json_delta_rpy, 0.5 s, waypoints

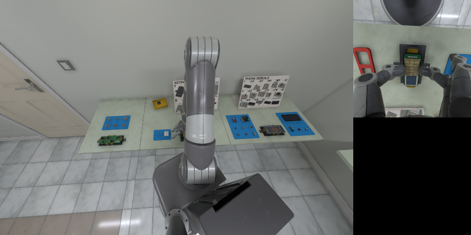R 366 -147 55, 0 0 -100, 42 91 0, 26, tips 0 -26 158, 30 98 175, 0 23 160, -30 98 176. Base. Head -28 55. Camera 4 123 916, 51 -27 -82, -47 -88 0

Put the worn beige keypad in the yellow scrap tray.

{"arm": {"position": {"x": 12.5, "y": 3.0, "z": 29.2}, "grip": 0.08, "thumb": {"thumb_x": 0.0, "thumb_y": 4.5, "thumb_z": -2.0}, "index": {"index_x": 0.0, "index_y": -0.1, "index_z": 0.1}, "middle": {"middle_x": 0.0, "middle_y": -9.3, "middle_z": -4.4}, "ring": {"ring_x": 0.0, "ring_y": -0.1, "ring_z": 0.1}}, "base": {"forward": 0.2, "left": 0.0, "turn_left": 0.0}}
